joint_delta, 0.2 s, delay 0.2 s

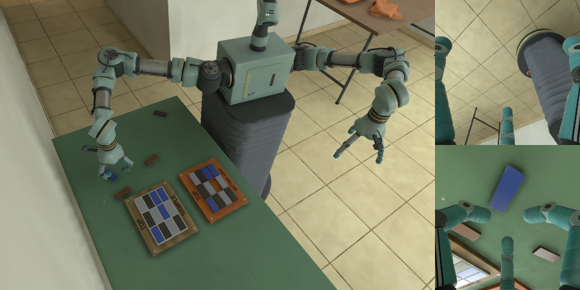R joints 74 119 -90 105 -112 88 17, 152 -648 840, 0 0 -100, -55 84 0, 45, tips 0 -31 132, 26 15 132, -27 15 133. L joints 117 24 -98 79 -108 121 -77, 533 129 1077, 0 0 -100, 0 -100 0, 142, tips 0 82 147, 71 -41 147, -71 -41 147. Torso joints 285. Base. Camera 910 -632 1830, -56 32 -76, 41 91 8

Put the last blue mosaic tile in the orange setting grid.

R514501460452512472447501t500500500i500500500m501500499 L500500500499500500499500 B500500500
